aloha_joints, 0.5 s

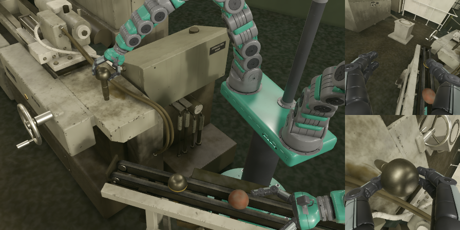R joints 9 8 8 24 -31 8 21, 729 -408 148, 58 -17 -80, 77 -22 60, 58, tips 0 -40 145, 12 36 147, -12 34 147. L joints 49 9 13 22 48 25 -11, 574 544 278, 79 -50 -37, -46 -87 18, 99, tips 0 59 146, 12 -58 147, -12 -58 147. Camera 991 865 1066, -32 -66 -68, -90 43 1
[0.863, 0.161, 0.224, 0.381, 0.836, 0.437, -0.184, 0.79, 0.000, 0.059, 0.146, 0.012, -0.058, 0.147, -0.012, -0.058, 0.147, 0.158, 0.141, 0.138, 0.424, -0.547, 0.133, 0.364, 0.46, 0.000, -0.040, 0.145, 0.012, 0.036, 0.147, -0.012, 0.034, 0.147]

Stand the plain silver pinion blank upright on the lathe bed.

[0.863, 0.161, 0.224, 0.381, 0.836, 0.437, -0.184, 0.79, 0.000, 0.060, 0.146, 0.012, -0.058, 0.147, -0.012, -0.058, 0.147, 0.157, 0.141, 0.140, 0.423, -0.547, 0.134, 0.363, 0.68, 0.000, -0.051, 0.146, 0.012, 0.050, 0.146, -0.012, 0.050, 0.146]
